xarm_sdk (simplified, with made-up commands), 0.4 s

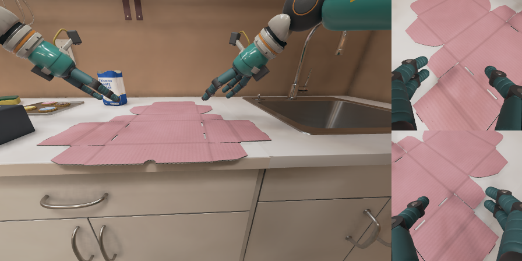R 618 -90 1003, 50 51 -70, 71 -71 -1, 90, tips 0 -54 146, 12 53 147, -12 53 147. L 615 226 1002, 50 -50 -70, -70 -71 1, 90, tips 0 54 146, 12 -53 147, -12 -53 147. Base. Head -3 24. Camera 200 -4 1071, 91 -4 -40, -5 -100 0
right.set_servo_cartesian([618.5, -90.1, 1002.8, -179.3, -45.3, 44.7])
right.set_gripper_position(605)
right.move_thumb(0.0, -53.9, 145.5)
right.move_index(11.5, 53.0, 146.9)
right.move_middle(-11.5, 53.0, 146.9)
left.set_servo_cartesian([615.1, 226.1, 1002.2, 179.6, -45.4, -44.4])
left.set_gripper_position(609)
left.move_thumb(0.0, 54.3, 145.7)
left.move_index(11.5, -53.1, 147.1)
left.move_middle(-11.5, -53.1, 147.1)
base.move(0.0, 0.0, 0.0)
head.move(-2.7, 23.7)

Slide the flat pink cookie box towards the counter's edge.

right.set_servo_cartesian([619.6, -89.4, 963.7, -179.8, -44.9, 44.5])
right.set_gripper_position(607)
right.move_index(11.5, 53.3, 146.9)
right.move_middle(-11.5, 53.3, 146.9)
left.set_servo_cartesian([616.1, 225.9, 962.8, 179.6, -45.4, -44.4])
left.set_gripper_position(612)
left.move_thumb(0.0, 54.4, 145.7)
left.move_index(11.5, -53.4, 147.0)
left.move_middle(-11.5, -53.5, 147.0)
